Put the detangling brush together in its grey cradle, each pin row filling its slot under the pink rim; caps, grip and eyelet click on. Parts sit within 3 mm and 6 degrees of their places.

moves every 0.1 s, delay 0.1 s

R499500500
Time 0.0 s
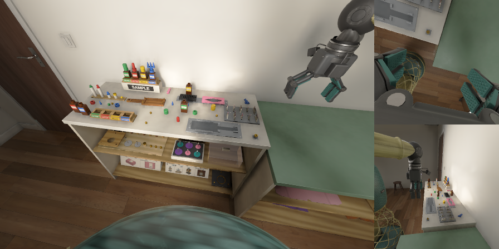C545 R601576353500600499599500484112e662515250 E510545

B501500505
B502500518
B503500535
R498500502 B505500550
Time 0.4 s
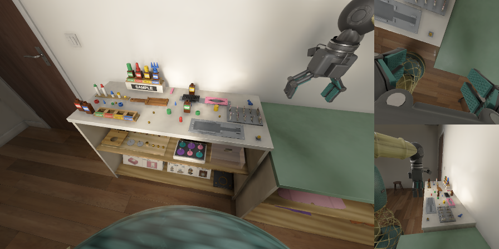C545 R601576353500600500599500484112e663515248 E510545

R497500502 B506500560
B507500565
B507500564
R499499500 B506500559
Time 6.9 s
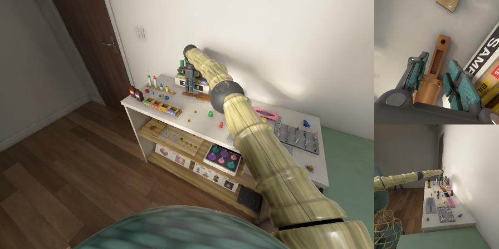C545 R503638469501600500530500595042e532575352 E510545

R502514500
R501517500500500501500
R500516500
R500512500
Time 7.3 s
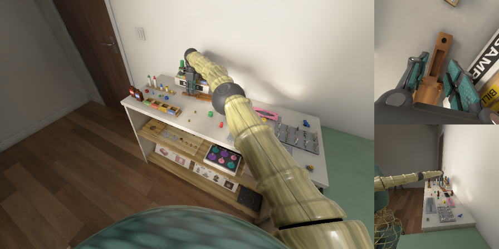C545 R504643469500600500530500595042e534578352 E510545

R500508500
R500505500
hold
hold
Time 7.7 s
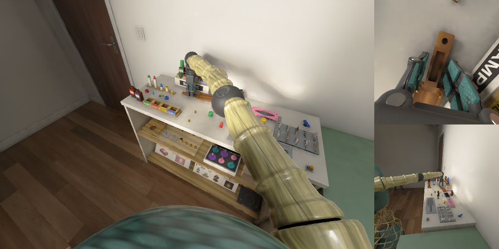C545 R504647469500600500530500595042e533580352 E510545

R500499500500501500477
hold
hold
R500500500
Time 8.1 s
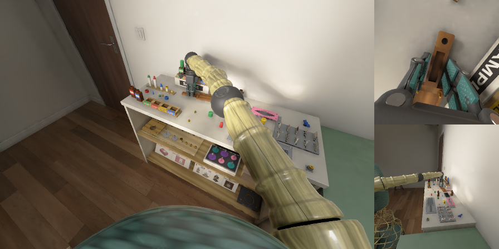C545 R504647469500600500531500595028e533580352 E510545

hold
hold
hold
R500494500
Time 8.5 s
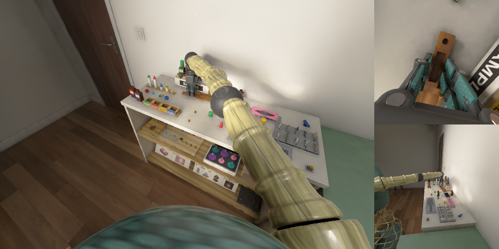C545 R504647469500600500531500595028e532581352 E510545

R501488499
R505479494500503500500
R508472488500506500500e550461503
R513467482500511500500e556458499
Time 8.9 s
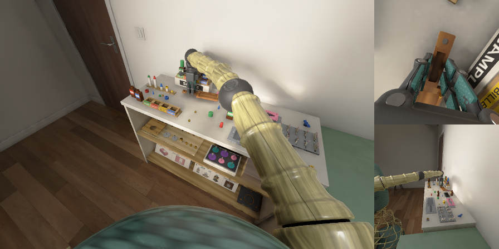C545 R505641467501600500534499594028e539574353 E510545

R516466476499516501500
R520466471499520501500
R524467466499524501500
R528471462499527501500
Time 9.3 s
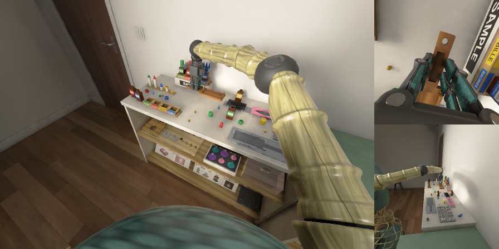C545 R512627457500600501557499582028e564554351 E510545

R529476459499529501500e554461478
R530483457499532501500e551465476
R532489456499534500500e546467474
R532493456498535500500e541470473
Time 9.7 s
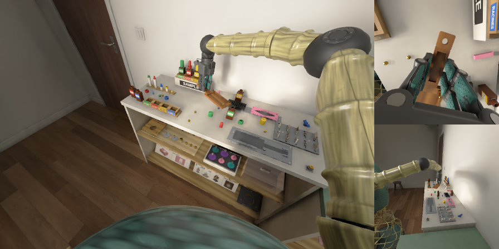C545 R525618439500600502588499548028e588536341 E510545

R532497456498537501500e539471471
R532500456499538501500e536472470
R532501455499538501500e533473469
R532502455499539500500e529474468
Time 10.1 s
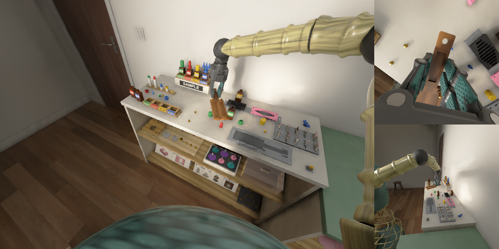C545 R539617419500600501600500494028e605523328 E510545

R532503456499539500500e526475467
R532504455499539501500e524476466
R532506455499539501500e522477466
R532508456499539501500e519479468
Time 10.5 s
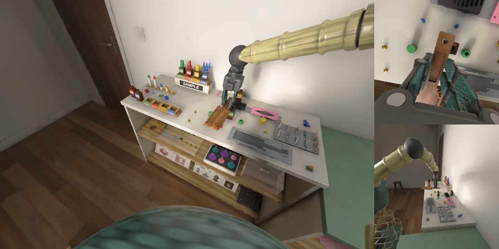C545 R553619400500600502580501440028e618511313 E510545

R531511457499538500500e517480469
R531513457499537500500e514482470
R531514457499536501500e513483470
R530514458499534501500e512484470
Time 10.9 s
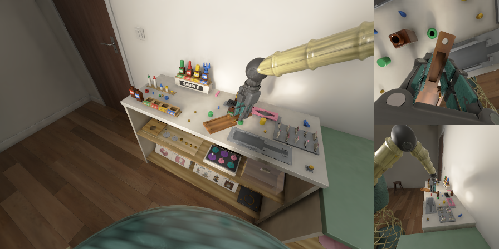C545 R567624381500600501535501406028e625502299 E510545

R530514458499533500500e510485471
R530514458499531500500e509486471
R530514457499528500500e509487471
R530514458499525500500e508488473
